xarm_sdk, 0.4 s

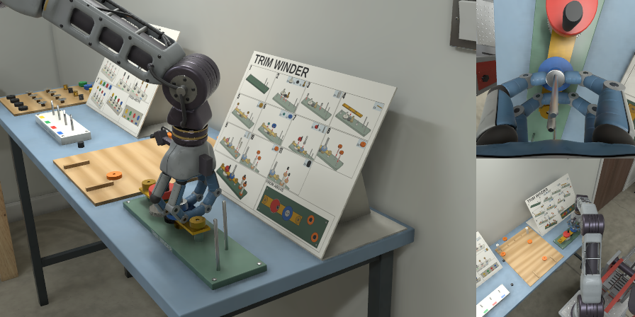R -96 -453 860, 16 3 -99, 22 -97 0, 18, tips 18 -17 130, 18 17 130, -18 5 129, -18 -5 129. Base. Camera -1006 -37 1335, 81 -47 -35, -51 -86 -4
arm.set_servo_cartesian([-96.0, -452.7, 860.0, 179.9, -9.4, 12.9])
arm.set_gripper_position(122)
arm.move_thumb(17.8, -16.6, 130.2)
arm.move_index(18.4, 17.5, 129.6)
arm.move_middle(-18.4, 5.0, 129.3)
arm.move_ring(-18.4, -5.3, 129.0)
base.move(0.0, 0.0, 0.0)

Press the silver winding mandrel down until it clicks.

arm.set_servo_cartesian([-96.0, -452.8, 867.0, 179.9, -9.4, 12.9])
arm.set_gripper_position(21)
arm.move_thumb(18.2, -0.1, 120.6)
arm.move_index(18.4, -7.3, 115.1)
arm.move_middle(-18.4, -16.7, 112.9)
arm.move_ring(-18.4, 15.8, 113.6)
base.move(0.0, 0.1, 0.0)
